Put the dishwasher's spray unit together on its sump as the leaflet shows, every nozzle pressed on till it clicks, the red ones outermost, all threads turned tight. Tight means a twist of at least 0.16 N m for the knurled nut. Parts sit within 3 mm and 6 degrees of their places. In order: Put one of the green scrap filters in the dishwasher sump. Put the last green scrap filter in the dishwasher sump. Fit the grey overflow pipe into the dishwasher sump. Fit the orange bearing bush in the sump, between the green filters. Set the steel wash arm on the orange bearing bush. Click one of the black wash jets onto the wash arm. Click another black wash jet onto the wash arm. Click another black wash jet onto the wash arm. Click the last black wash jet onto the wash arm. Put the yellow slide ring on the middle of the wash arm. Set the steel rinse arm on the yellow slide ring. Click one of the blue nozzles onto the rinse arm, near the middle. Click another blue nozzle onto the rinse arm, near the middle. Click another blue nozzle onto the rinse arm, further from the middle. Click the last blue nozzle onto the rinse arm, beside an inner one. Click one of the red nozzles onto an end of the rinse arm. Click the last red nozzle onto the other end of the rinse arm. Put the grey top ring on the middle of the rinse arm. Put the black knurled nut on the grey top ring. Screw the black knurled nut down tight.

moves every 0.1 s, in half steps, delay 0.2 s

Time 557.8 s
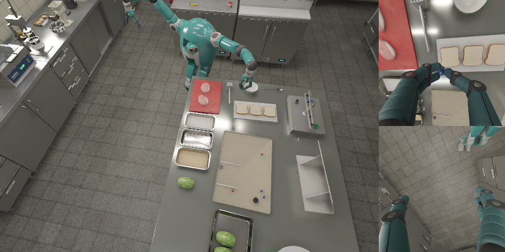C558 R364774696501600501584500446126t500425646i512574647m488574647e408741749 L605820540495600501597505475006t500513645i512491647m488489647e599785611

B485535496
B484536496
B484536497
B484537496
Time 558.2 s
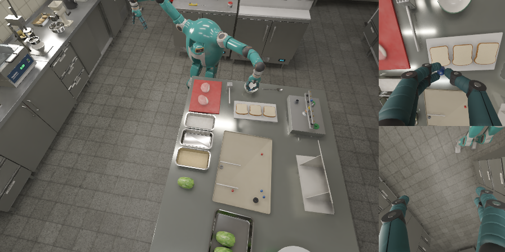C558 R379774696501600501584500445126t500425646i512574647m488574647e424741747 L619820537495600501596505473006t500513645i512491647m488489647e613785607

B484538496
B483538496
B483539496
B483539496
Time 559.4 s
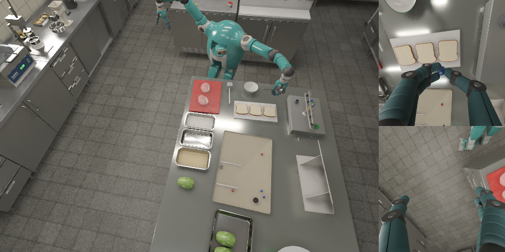C558 R431774691501600501582500442126t500425646i512574647m488574647e480741741 L665820524495600501595505470006t500513645i512491647m488489647e664785594

B482542496
B482541496
B481541496
B482541495
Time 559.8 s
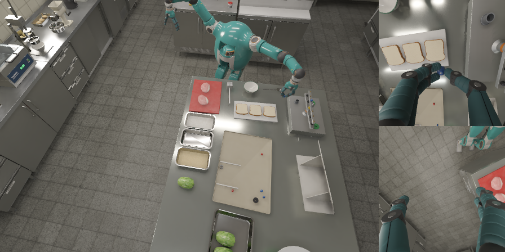C558 R453774689501600501581500441126t500425646i512574647m488574647e500741739 L684820518495600502595505469006t500513645i512491647m488489647e682785589

B482541495
B482541496
B482540496
B483540496
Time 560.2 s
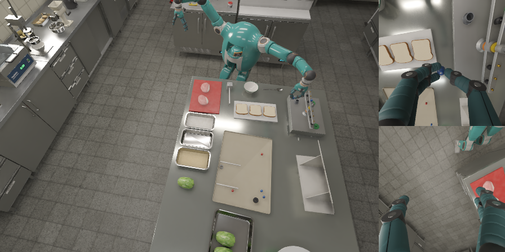C558 R472774687501600501580500440126t500425646i512574647m488574647e519741736 L701820513495600502594505467006t500513645i512491647m488489647e700784584

B483539496
B483539496
B483538496
B483538496
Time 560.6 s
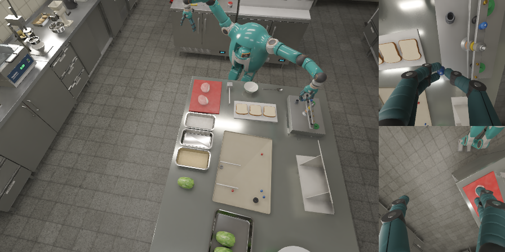C558 R488774685501600501579500439126t500425646i512574647m488574647e538741733 L715820509495600502594505466006t500513645i512491647m488489647e717785579

B484537496
B484536496
B485535496
B485535496
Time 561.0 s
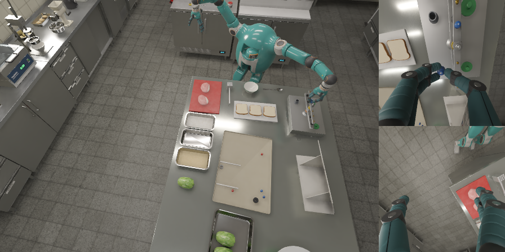C558 R507774682501600501579500438126t500425646i512574647m488574647e556741730 L732820503495600502594505465006t500513645i512491647m488489647e733785574

B485534497
B485533497
B486531497
B487531497
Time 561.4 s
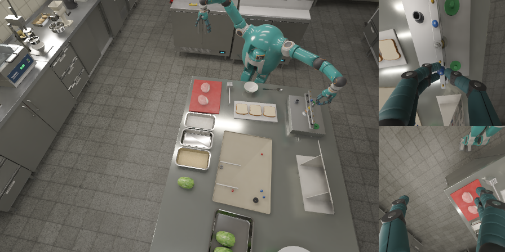C558 R523774679501600501578500437126t500425646i512574647m488574647e573741727 L746821498495600502593505464006t500513645i512491647m488489647e747785569

B487530497
B487528497
B488527497
B489526497
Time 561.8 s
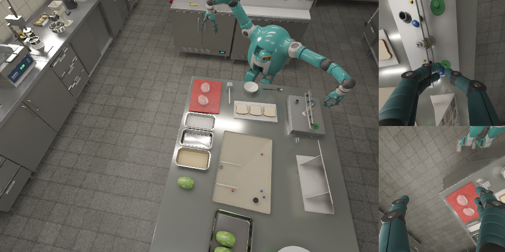C558 R537774677501600501577500437126t500425646i512574647m488574647e587741724 L758821493495600502593505463006t500513645i512491647m488489647e761785564

B489525497
B489524497
B490522498
B491521498
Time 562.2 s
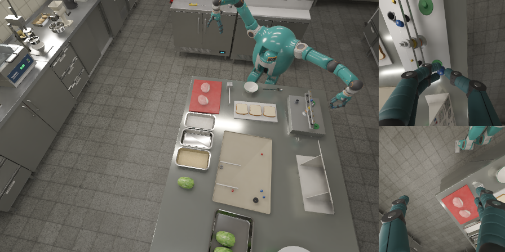C558 R549774675501600501577500436126t500425646i512574647m488574647e600741721 L768821490495600502593505462006t500513645i512491647m488489647e772785560

B492520498
B492518498
B492517498
B493515499
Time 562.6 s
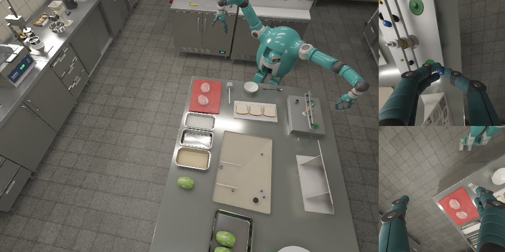C558 R557774674501600501576500435126t500425646i512574647m488574647e610741719 L775820487495600502592505462006t500513645i512491647m488489647e780785557

B494514499
B495512499
B495511498
B496509499
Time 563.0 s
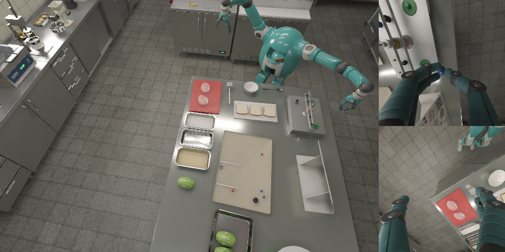C558 R564774672501600501576500435126t500425646i512574647m488574647e617741718 L782820485495600502592505462006t500513645i512491647m488489647e787785555

B497508499
B497506499
B498505499
B499503500
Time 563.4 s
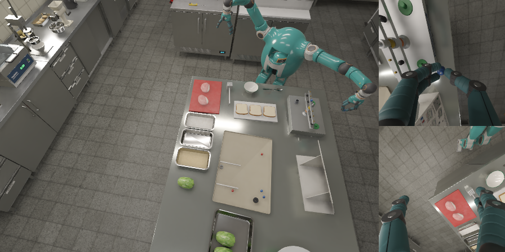C558 R569774671501600501576500435126t500425646i512574647m488574647e621741717 L786820483495600502592505461006t500513645i512491647m488489647e791785553

B499502500
hold
hold
hold
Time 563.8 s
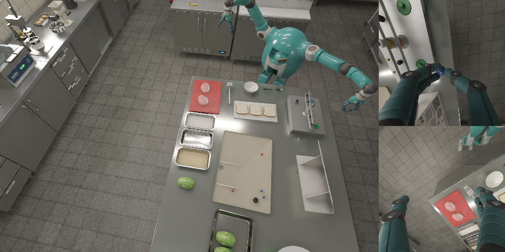C558 R570774671501600501576500435126t500425646i512574647m488574647e623741716 L787820482495600502592505461006t500513645i512491647m488489647e792785552

hold
L484482503498498500500
L465468507498496500500
L437472513496494502500
L412486517494490502500
